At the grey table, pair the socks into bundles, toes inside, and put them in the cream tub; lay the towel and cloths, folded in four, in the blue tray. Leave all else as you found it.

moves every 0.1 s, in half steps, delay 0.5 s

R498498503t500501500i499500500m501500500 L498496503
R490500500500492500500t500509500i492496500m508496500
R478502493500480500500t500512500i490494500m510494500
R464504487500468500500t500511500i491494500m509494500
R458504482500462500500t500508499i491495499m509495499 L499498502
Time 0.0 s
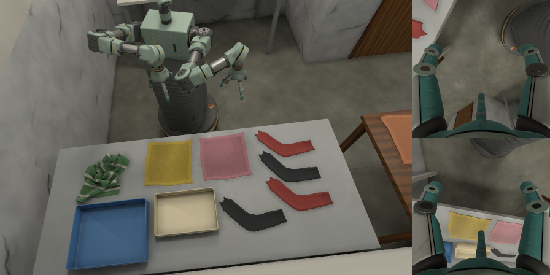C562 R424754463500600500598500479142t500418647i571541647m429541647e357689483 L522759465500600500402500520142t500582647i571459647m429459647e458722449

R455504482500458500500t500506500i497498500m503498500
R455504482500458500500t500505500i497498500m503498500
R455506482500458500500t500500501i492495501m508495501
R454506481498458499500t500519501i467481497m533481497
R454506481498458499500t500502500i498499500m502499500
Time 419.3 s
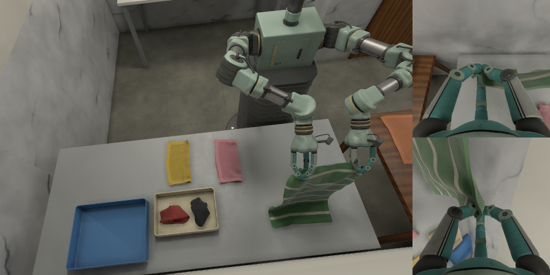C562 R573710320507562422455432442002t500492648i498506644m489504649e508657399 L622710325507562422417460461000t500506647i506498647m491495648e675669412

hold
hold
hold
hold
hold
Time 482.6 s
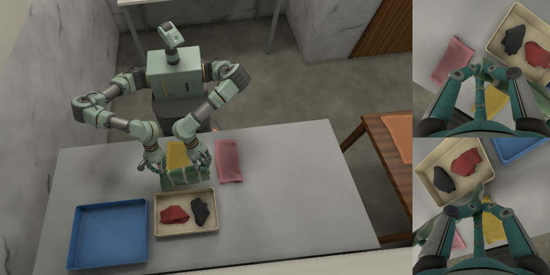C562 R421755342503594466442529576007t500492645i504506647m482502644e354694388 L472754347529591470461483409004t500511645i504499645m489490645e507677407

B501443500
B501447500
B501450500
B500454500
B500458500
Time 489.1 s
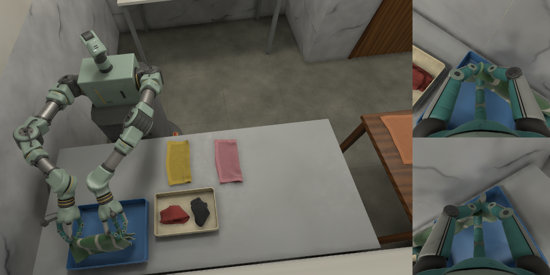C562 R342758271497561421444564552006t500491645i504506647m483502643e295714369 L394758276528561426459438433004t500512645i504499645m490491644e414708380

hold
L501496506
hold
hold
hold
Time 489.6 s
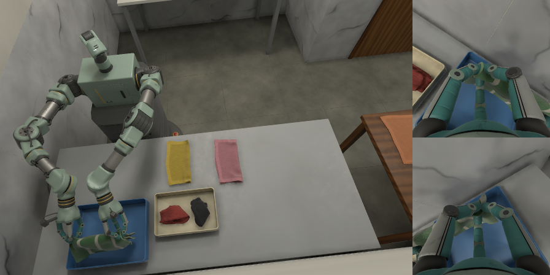C562 R342758271497561421444564552006t500491645i504506647m483502643e295714369 L394758276528561426459438434004t500512645i504499645m490491644e414708380

hold
hold
hold
hold
hold
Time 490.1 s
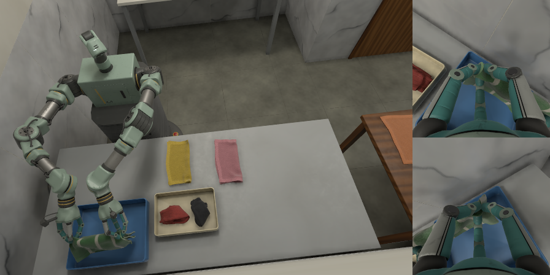C562 R342758271497561421444564552006t500491645i504506647m483502643e295714369 L394758276528561426459438434004t500512645i504499645m490491644e414708380

hold
hold
hold
hold
hold
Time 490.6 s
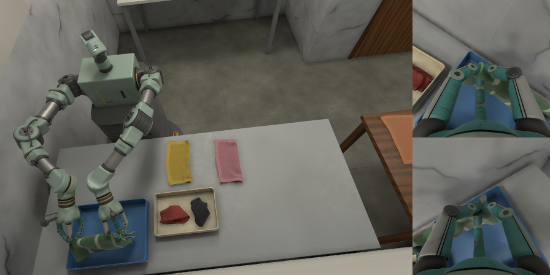C562 R342758271497561421444564552006t500491645i504506647m483502643e295714369 L394758276528561426459438434004t500512645i504499645m490491644e414708380

R501508488494500501500 L501508488496500499500
R501520473490500500500 L503520474488500499500
R503532461486500499500 L503532464486500499500
R501536460483500499500 L503536461483502499500
R504536465481500498500 L502536466481502498500
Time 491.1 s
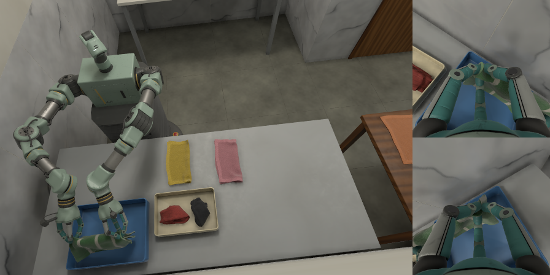C562 R342758271497561421444564552006t500491645i504506647m483502643e295714369 L394758276528561426459438434004t500512645i504499645m490491644e414708380

R504534472481500498500 L501534473481502498500
R502534478484500498500 L502534478484500498500
R501536483487500500500 L502536484488500499500
R501538486490500500500 L501538488491500498500
R501538488 L503536490493500499500
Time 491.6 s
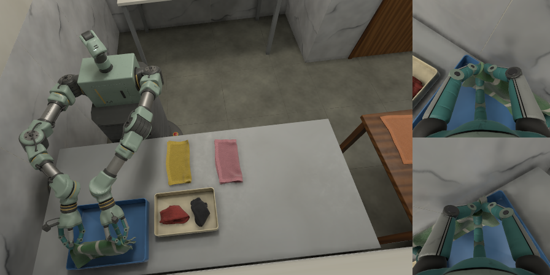C562 R343764264497555416444569547006t500491645i504506647m483501643e298721367 L394764269528554421458433439004t500512645i504499645m490491644e410717378

R502534491493500499500 L503534492493500499500
R502528497493500499500 L502530497493500499500
R501522506497500500500 L501522506497500500500
R499516514502500501500 L500516516502500501500
R497512526504500501500 L499510527504500501500
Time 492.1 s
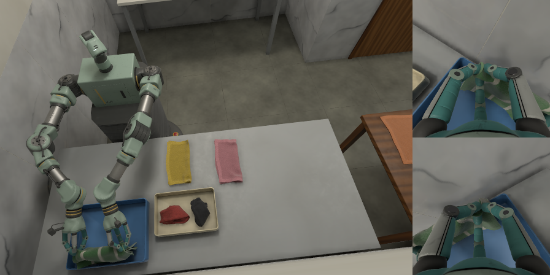C562 R343771260498548412445573541006t500491645i504506647m483501643e300729366 L394771265529547417457428445004t500512645i504499645m490491644e407726376

R496508535507500501500 L499508537507500501500
R496506543507500501500 L497506546507500501500
R496506550507500501500 L497506552507500501500
R495506552507500501500 L498506554507500501500
R496506550507500501500e479480504 L499506553509500502500
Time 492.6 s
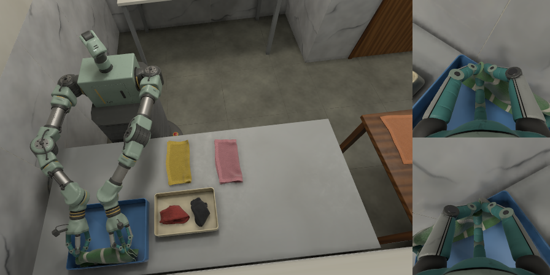C562 R343777260498547412445573540006t500491645i504506647m483501643e300732366 L394776265529546416458428445004t500512645i504500645m490491644e407729376

R496508548509500502500e485482503 L499508550510500500500
R497508546512500501500e488484503 L497508546512500501500
R496508543513502503500 L498510544513500500500
R496510540513502503500 L496510540512500501500
R498506532 L496506530509500502500
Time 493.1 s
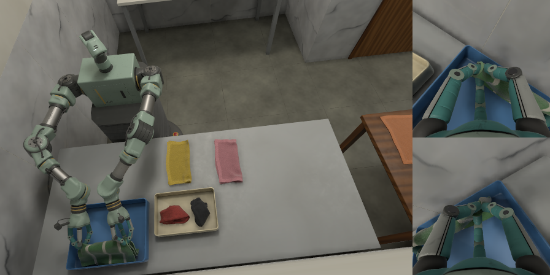C562 R342778269498551414445571544006t500491645i504506647m483501643e293729367 L393778274528551419458430442004t500512645i504499645m490491644e413721377

R499502520506500499500
hold
hold
L502498504
hold
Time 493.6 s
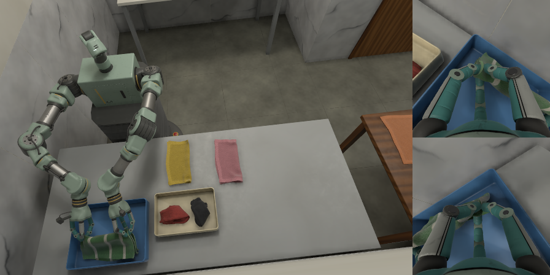C562 R341781277497558418444567549006t500491645i504506647m483502643e291725367 L393781282528557423458435437004t500512645i504499645m490491644e416717378

hold
R500500510504500501500 L500500513506500499500
R498502519509500502500 L499502520512500501500
R497506526513500503500 L497506526514500501500
R498508529516500502500 L499508527516500502500
R498510529517500501500 L498510529517500501500
R499510527519500502500 L499510527519500502500
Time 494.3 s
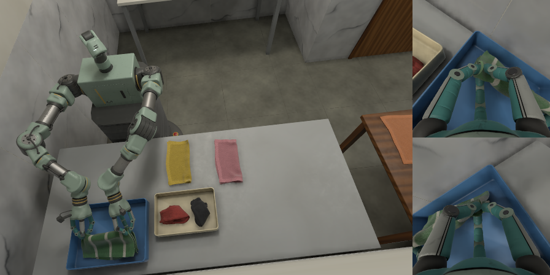C562 R341781278497559419444566550006t500491645i504506647m483502643e290725368 L392781282528558423458435436004t500512645i504500645m490491644e416716378

R499512527519500502500 L499512527519500502500e505514497
R499512527519500502500 L499514527519500502500e510518497
R499514527522500502500 L499516527522500502500
R500516526522500502500 L497516526522500502500
R500516523522500502500 L499516524522500502500
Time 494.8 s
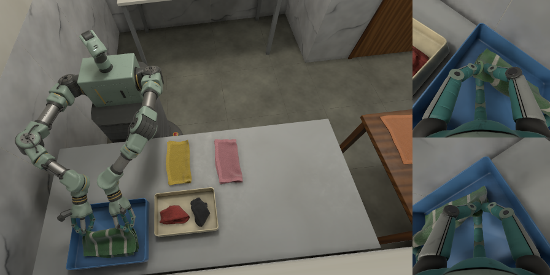C562 R341784282496566425444561556006t500491645i504506647m483502644e289723368 L392783287527565429459442430004t500512645i504500645m490491644e417715378

R500518523520500503500 L497518523522500502500
R499518520519500502500 L498520522520500503500
R501520518519500502500 L498520519519500502500
R500520516517500501500 L499520517516500502500
R499520514514500501500 L499520514514500501500
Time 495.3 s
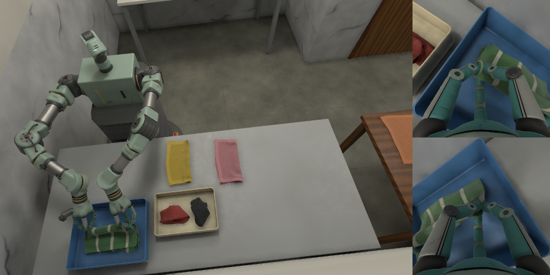C562 R340787287496576435443552564006t500491645i504506647m482502644e290723368 L392787292527575439459451423004t500512645i504500645m490491644e419716378

R500520513514500501500 L500520513514500501500
R500520510514500501500 L499522512514500501500
R500522510514500501500 L500522510514500501500
R499522507514500501500 L499522507514500501500
R501522506513500503500 L501522506513500503500
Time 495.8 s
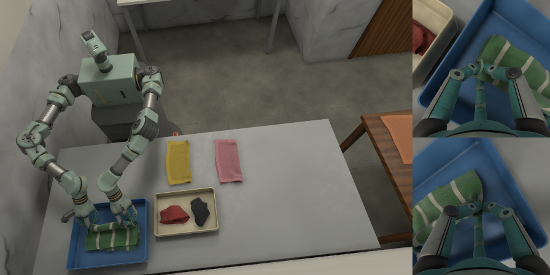C562 R340792290495583445442543570007t500492645i504506647m482502644e291724367 L391791295525582449460461417004t500512645i504500645m490491644e418719377

R501520506512500501500 L501520506512500501500
R501514506 L501516506509500502500
hold
R500502503503500500500
hold
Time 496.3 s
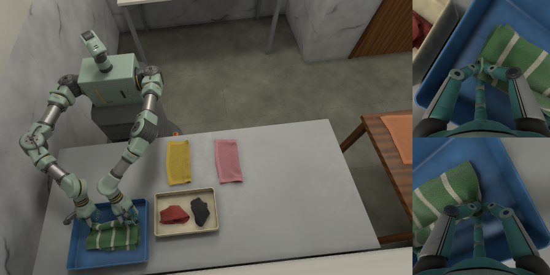C562 R340797292494588453442535573007t500492645i504506647m482502644e294726367 L391796297525587457460469414004t500512645i504500645m490491644e416723377

hold
hold
R499498504502500501500i475482478 L501498506503500500500i477511482
R499496507504500501500t500510494i484487486m520497491 L502498507t500489494i485506489m513511491
R498496509t500496499i501497495m508504498 L501496508506500499500t500501499i502497498m501503499
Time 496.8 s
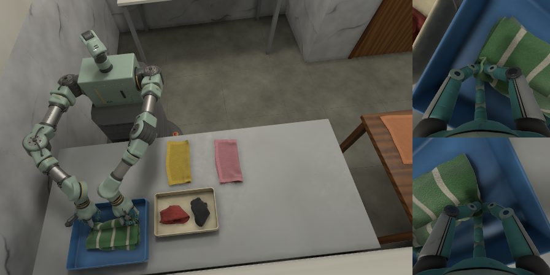C562 R340799292494590457442532575007t500492645i504506647m482502644e296728367 L391799297524589461460472413004t500512645i504500645m489491644e415725376

R498494509504500501500t500487502i514504499m499509502 L501496508507500501500t500510501i514489501m492498502
R499494507506500502500t500485502i516505500m498510502 L501494508507500501500t500511502i516488502m490498503
R499492507507500501500t500490502i513505502m500506502 L501494508t500507502m493499502
Rt500492501i509505501m496504501 L499494507504500501500t500509501i509495501m493498501
R501492506504500501500t500497500m497501500 L499492507504500501500t500505500i504498500m497498500
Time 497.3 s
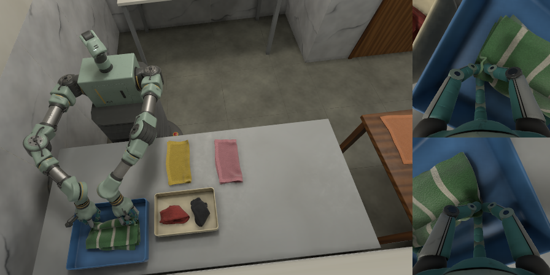C562 R340799293493591459442530575008t500491645i505507647m482502645e296728367 L391799298524589462460474412005t500513645i505500645m489491644e414725376

R503490505 L498490506t500502500i502499500
R503488505503500500500 L499488504503500500500
R501484506 L501484506
R499482507 L501480508
R498476509 L501476511
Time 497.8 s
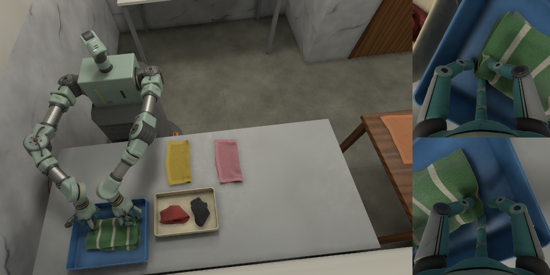C562 R340799294493592462442527577033t500475647i521512646m480513647e297727367 L391798299524591466460477411034t500526647i521488646m479488647e413725376

R500472513 L500472513
R499468514 L500468513
R499466514t500495500i504502500m496502500 L499466514t500504500i504498500m496498500
R498462516502500501500m495503500 L500462516502500501500t500505500i505497500m495497500
R498458516 L499458517m496498500
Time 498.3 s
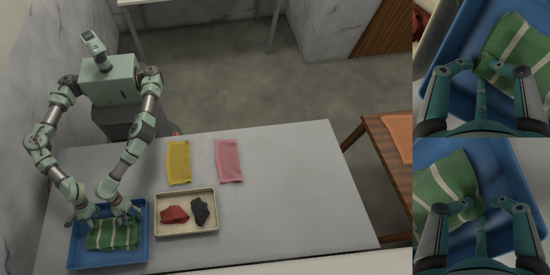C562 R340796294493593463442526577035t500475646i522513646m478512646e297726367 L390796299524591467460478411034t500525647i522487646m478487647e413723376

R499452517i502501500 L501454518
R499448517502500501500 L501448518503500500500
R499444520 L499446520
R499444520503500500500t500495500i504502500m496502500 L499444520t500504500i503498500m496498500
R498444522503500500500t500494500i505503500m495503500 L498444522503498500500t500506500i504497500m495497500
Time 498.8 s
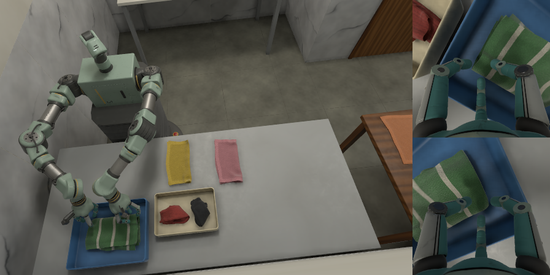C562 R340790297493593464441526577043t500470646i525515646m474515646e295721368 L390790301524592468460479411043t500530647i526485646m475485647e415718377

R498446522504500501500 L498444522504498501500i504498500
R498444522504500501500 L498444522
R500444523504500501500 L500444523504500501500
R499442524504500501500 L499444524504500501500
R499446524504500501500 L499446524
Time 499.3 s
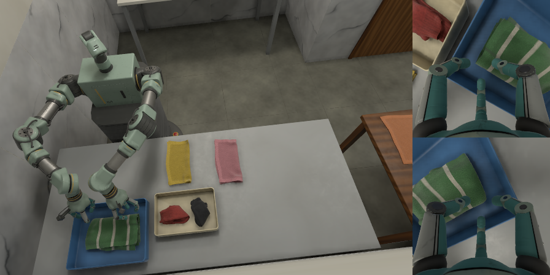C562 R339780300493593465441525577051t500466647i529516647m471517647e293714369 L390780305524592469460480410050t500533647i529483646m472484647e417710379

R498460519 L499460520503500500500
hold
hold
R500496503
hold
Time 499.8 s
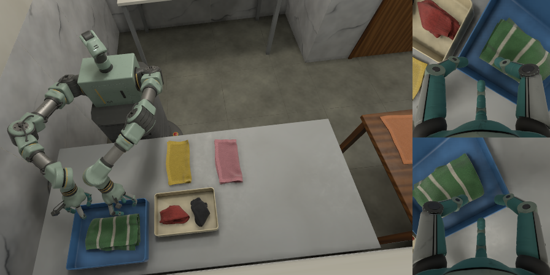C562 R339770304492594467441522578056t500464647i531518647m469518647e292707371 L389769309523593471461482410055t500536647i531482646m469482647e417703382

L500496503
hold
B500509500
B501524501
B502536501
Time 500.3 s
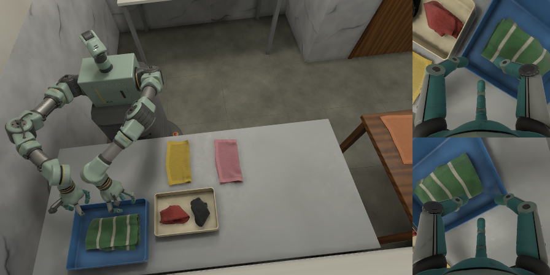C562 R339767305492595468441521578056t500464647i531518647m469518647e292705372 L389767310524593472461483410055t500536647i531482646m469482647e417701382

B502537501
B502527501
hold
hold
hold
hold
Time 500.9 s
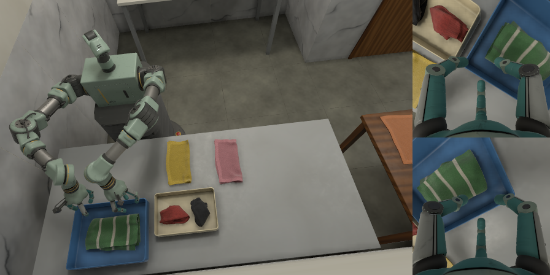C562 R350767305492595468441521578056t500464647i531518647m469518647e305705372 L400767310524593472461483409055t500536647i531482646m469482647e431701383

hold
hold
hold
hold
hold
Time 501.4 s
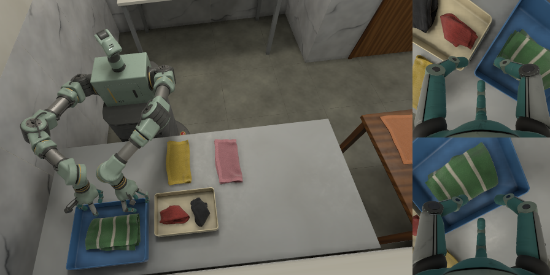C562 R352767305493595468442522578056t500464647i531518647m469518647e307705372 L403767310524593472461483410055t500536647i531482646m469482647e432701383

hold
hold
hold
R526498528503500500500t500498500i502501500m499501500 L522498527502502504500t500502500i502499500m498499500
R549498551507500498500 L539498551507502508500
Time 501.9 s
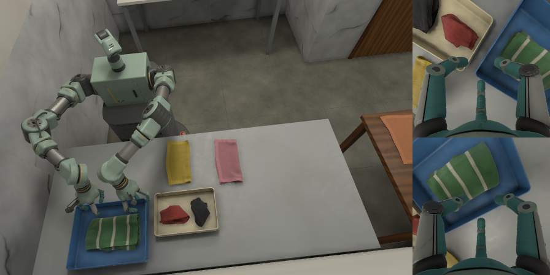C562 R355767305492595468441521578056t500464647i531518647m469518647e307705372 L405767310524593472461483409055t500536647i531482646m469482647e433701383

R571498571511500496500 L554498571508504512500
R579496580511500496500 L560500578510504513500
R582498583511500496500m499500500 L563500578510504513500
R579500580511500496500 L562502577510504513500
R578502579514500496500 L560504576512504514500
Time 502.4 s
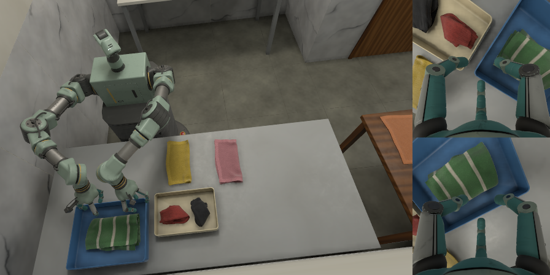C562 R357767308493595470441521578059t500463647i532519647m468519647e308705372 L407767313522594473461483409058t500537647i532482646m468481647e437700384

R576502578514500496500 L557504576512504514500
R576502578514500496500 L557504576512504514500
R574504577511500496500 L560504576510504513500
R577504576511500496500 L560506576510504510500
R577506576510500497500 L563508575509502507500
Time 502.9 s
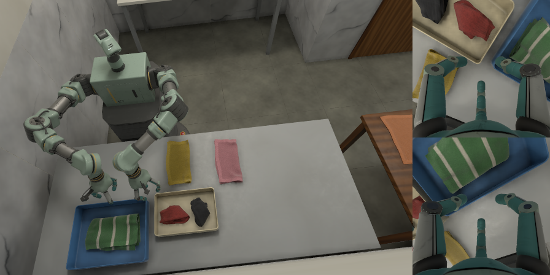C562 R371768322495597476442517579060t500462647i533519647m467519647e315703372 L417767326514597478460485410059t500538647i533481646m467481647e458696391

R582510577510500497500 L564512576509502505500
R583514579510500497500 L567516576510500503500
R585520580510500497500 L569518577509500502500
R585522580510500497500 L569520577509500502500
R582526577508500499500 L566524575509500502500
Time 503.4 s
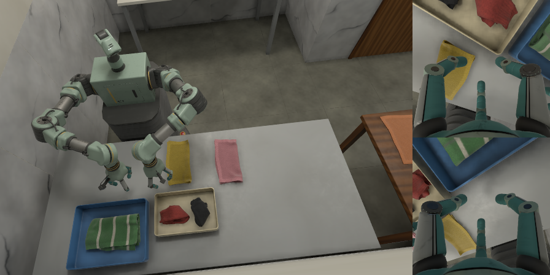C562 R387769337498599484442512581060t500462647i533519647m467519647e324703372 L429769341505599484458488410059t500538647i533481646m467481647e476697400

R579528575508500499500 L561528574510500503500
R572530570508500499500 L557530570510500503500
R565532566510500497500 L550532565509500502500
R554534561510500497500 L541534558509500502500
R545538553510500497500 L530536552508500503500
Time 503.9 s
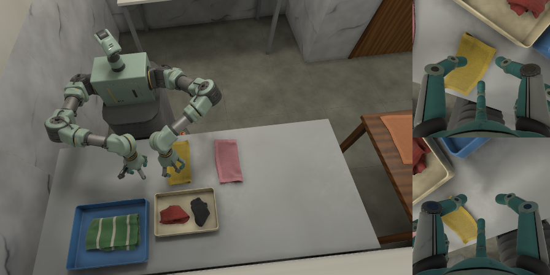C562 R404772352499600490442507581060t500462647i533519647m467519647e337705373 L443773355503599490458492409060t500538647i533481646m467481647e490700412

R534542547 L520542546508500503500
R525548540506500499500 L512548540
R518556535 L507556533504500501500e518544504
R510558529503500500500 L503558528e514546498
R507546521 L501544518503500500500
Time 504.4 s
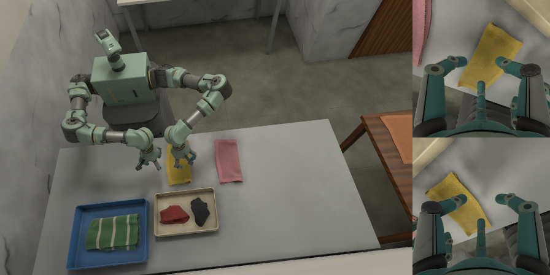C562 R417779365499600496442503582060t500462647i533519647m467519647e349711374 L453779368501600496458497409060t500538647i533481646m467481647e500705421

L499524512
hold
hold
hold
hold
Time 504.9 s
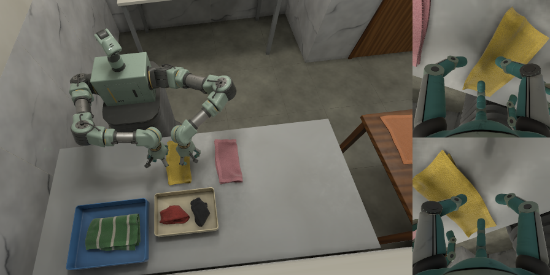C562 R422789372499600500442500582060t500462647i533519647m467519647e353718374 L456790375500600500458499409060t500538647i533481646m467481647e504712423

hold
hold
R496496502
R494496501 L497496500
hold
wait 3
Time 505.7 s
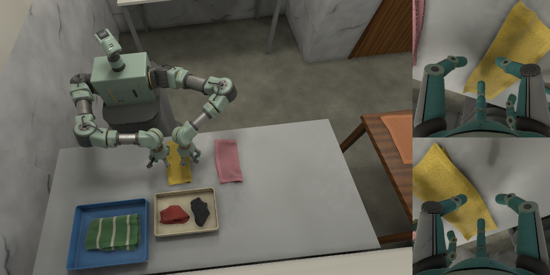C562 R423792373500600500442500582060t500462647i533519647m467519647e354719374 L456792376500600500458500409060t500538647i533481646m467481647e504713423

R502518504 L496518502
R505538504 L495538503
R506550505501500498500 L495550503
R505548504 L498548503
R502538504500500497500 L498538503499500502500
R500530503 L498528503
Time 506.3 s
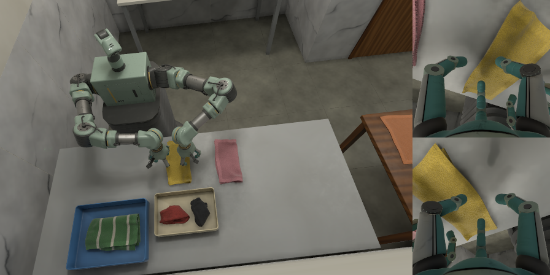C562 R422792372500600500442500582060t500462647i533519647m467519647e353720374 L456792375500600500458500409060t500538647i533481646m467481647e504713423

R499520504 L498520503
R498516503 L498516503
R498512503 L499512502
R499508502 L499508502
R499506502 L499508502m499500500
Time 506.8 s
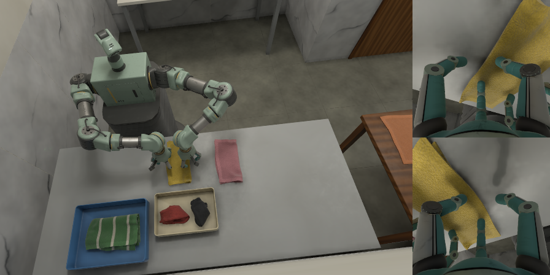C562 R424801373501600500442500582060t500462647i533519647m467519647e354726374 L455801376499600500458500409060t500538647i533481646m467481647e504718421

hold
hold
Rm499501501
Lt500501500
Lm499501501
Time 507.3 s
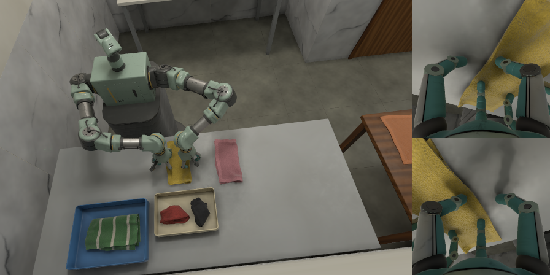C562 R424803373501600500442501582060t500462646i533519647m468518646e355727373 L455803376498600499458499409059t500537647i533481646m468481646e504720421

Rt500504500i496498500m503499501 Lt500497500i497502500m502502501
Rm504498500 L498506503t500496501i496502500m503503501
R500504500500500500500t500504500i496498500 L496506502i496502500
R500504500t500504500i496498500m504497500 L496506502500500500500t500496500i496502500m503503500
Rt500504500i496498500 Lt500495500i496502500m504503500
R502502501500500500500t500504500i496498500m504498500 L495506503502500501500t500495500i496502500
R502502501500500497500t500504500i496498500m504498500 Lt500495500i496502500
Rt500504500i496498500 L495506503t500495500i496502500m503503501
R502502501t500504500i496497500m503497500 L495506503502500501500t500495500i496502500m503503501
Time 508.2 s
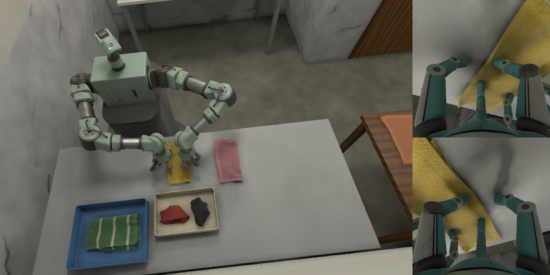C562 R424803373502600500442501582053t500465646i529517647m470518646e355728373 L455803375498600499458498409053t500534647i529483646m469481646e504720420

Rt500504500i496497500m503497500 Lt500495500i496502500
R502502501500500500500t500504500i496497500 Lt500495500i496502500m503503500
R502502501501500498500t500504500i496498500m503498500 L495506503500500500500t500495500i496502500m504503500
R503502502t500504500i496498500m503498501 L495506503500500500500t500495500i496503500
R503502502500500497500t500504500i496498500 L495506503t500496500i496503500m503503500
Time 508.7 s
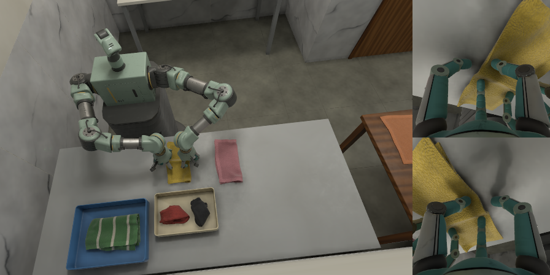C562 R425803373503600500442502582041t500471646i523514647m474516646e354728373 L454803375497600499458498409040t500527646i523486646m474484646e504720420

Rt500504501i496498500m502498501 L495506503502500501500t500496500i496503500m503503500
R502502501500500497500t500504500i496498500m503497500 Lt500496500i496502500
R502502501t500504500i496498500m503497500 L496506502500500503500t500496500i496502500m502503501
Rt500505500i496497500m503497500 L495506503t500496500i496502500m502503501
R502502501501500498500i496497500m503497500 L495506503t500496500i496502500m503503501
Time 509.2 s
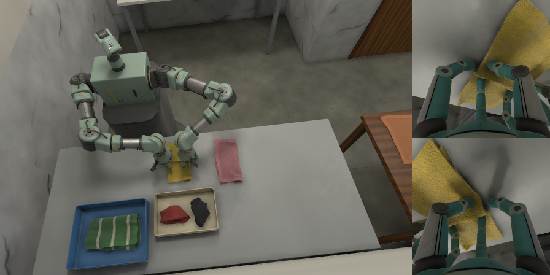C562 R425803373504600501442502582031t500476646i518510647m478513646e354728373 L453803375495600499458497409029t500521646i518489646m478486646e504720421

R503502502t500505500i495497500m503497500 L495506503502500501500t500496500i496503500m503503500
R502504504501500498500t500505500i495498500m503497500 L495506503t500496500i496503500m503503500
R500504503t500505500i495497500m503497500 Lt500496500i495503500m503503500
Rt500505500i494497499m503497500 L498506503500500500500t500500501i495503499m503503500
Rt500500499i494497499m504496500 Lt500501500i494503499m499501500
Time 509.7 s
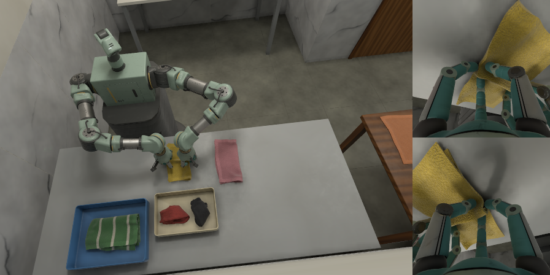C562 R426803373506600500442503581020t500482647i513507647m482511646e354729373 L453803375494600499458496409019t500516646i513493647m481488646e505721421

R499504502500500500500i493496499 Li493504499
Rt500499499i493496498m505495499
Rt500501500i495497498m502497499 Lt500499500i496502498m500501500
R497504500t500509496i487493491m511492493 Lt500491496i487507491m510506496
Rt500517491i477488482m520487486 Lt500484492i478513483m519512489
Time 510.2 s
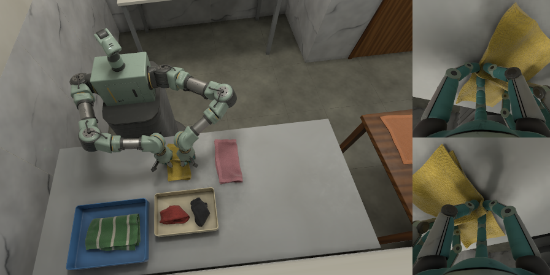C562 R427803373507600501442503581012t500486647i508505648m485510647e354729373 L452803375493600499458496409013t500513647i509495648m484489647e505721421

Rt500522488i471484476m526484481 Lt500479488i472517476m525515483
Ri472484476 Lm523513485
Li473516477
hold
hold
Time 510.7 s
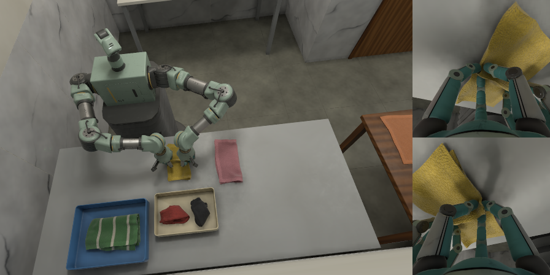C562 R427803373507600501442503581008t500486646i506503648m488508646e354729373 L452803375493600499458496409009t500513646i507496648m485491645e505721421

R496494502 L499496504
R496486502 L499488504
R496478502 L499478504
R497470500 L499472504
R499466502 L498466503
R498462503 L498462503
R498460503 L499460502
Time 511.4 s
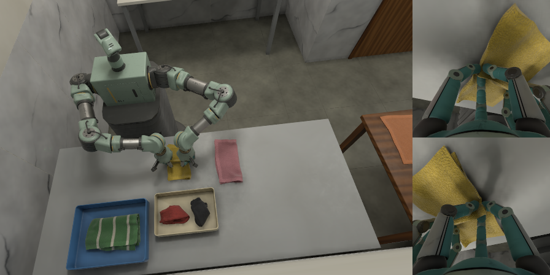C562 R427803373507600501442503581005t500487646i506503648m490506645e354729373 L452803375493600499458496409006t500511645i506496647m487493644e505721421

R498460503 L499460502
R497458500 L499458502
R497458500 L497458500
R497456500 L497456500
R497454500497500500500 L497454500497500500500
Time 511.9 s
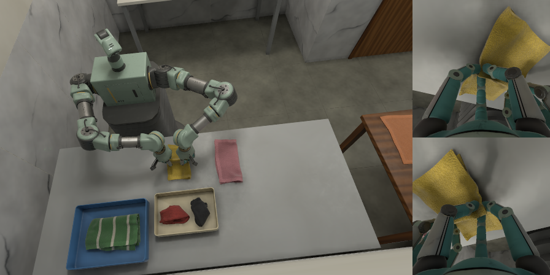C562 R427797373507600501442503581004t500488646i506503648m490506645e354725373 L452797375493600499458496409006t500511645i506496647m487493644e505718422

R497452500 L497452500
R497450500496500499500 L497448500e498476509
R497446500496500499500 L496446499496500499500e493474505
R496444499496500499500 L497444498e494468508
R495442496496500499500 L495442496496500499500e495470509
